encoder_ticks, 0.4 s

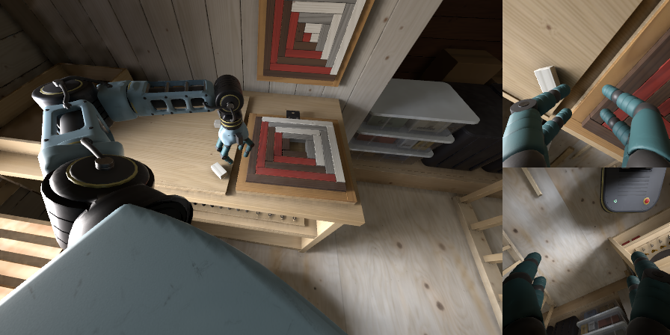R joints 116 98 -97 135 101 -106 -52, 310 -350 210, 0 0 -100, 0 100 0, 112, tips 19 -66 131, 19 66 131, -19 66 131, -19 -66 131. L joints 59 82 -66 125 -98 86 20, 379 323 85, 1 0 -100, 92 -38 1, 40, tips 18 28 131, 19 -28 131, -19 -28 131, -19 28 131. Torso joints 602. Base. Head 38 55. Camera 112 47 552, 45 35 -82, 61 -79 0
3367,3169,947,3586,3197,846,1461,112,19,-66,131,19,66,131,-19,66,131,-19,-66,131,2721,2980,1295,3471,934,3032,2276,40,18,28,131,19,-28,131,-19,-28,131,-19,28,131,602,0,0,2048,2480,2674

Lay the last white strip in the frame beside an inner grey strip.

3367,3168,946,3585,3197,846,1461,112,19,-66,131,19,66,131,-19,66,131,-19,-66,131,2683,3160,1280,3578,966,2947,2364,40,18,28,131,19,-28,131,-19,-29,131,-19,29,131,602,0,0,2048,2478,2674
